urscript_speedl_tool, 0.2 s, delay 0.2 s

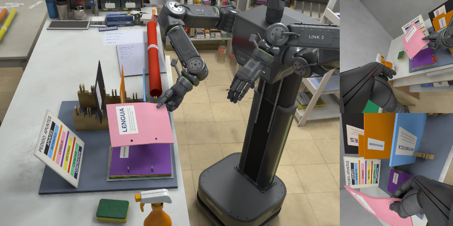R -32 789 937, -54 -3 -84, -37 91 20, 0, tips 12 33 104, 20 44 105, 6 45 105, -9 35 47, -18 35 43. L 237 684 894, 0 100 0, 80 0 60, 81, tips 13 10 103, 18 -89 104, 3 -90 105, -11 -90 102, -24 -88 86. Base. Camera 990, 1 66 75, 100 -1 0

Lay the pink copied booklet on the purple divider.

speedl(in_tool([-0.026, 0.123, 0.015, -0.03, 0.18, 0.25]), a=5) # right
rq_move(255) # right
set_thumb([0.000, 0.000, 0.000]) # right
set_index([0.000, 0.000, 0.000]) # right
set_middle([0.000, 0.000, 0.000]) # right
set_ring([0.000, 0.000, 0.000]) # right
set_little([0.000, 0.000, 0.000]) # right
speedl(in_tool([0.002, -0.001, 0.000, 0.00, 0.00, 0.00]), a=5) # left
rq_move(0) # left
set_thumb([0.000, 0.000, 0.000]) # left
set_index([0.000, 0.000, 0.000]) # left
set_middle([0.000, 0.000, 0.000]) # left
set_ring([0.000, 0.000, 0.000]) # left
set_little([0.000, 0.000, 0.000]) # left
set_base([0.000, 0.000, 0.00])
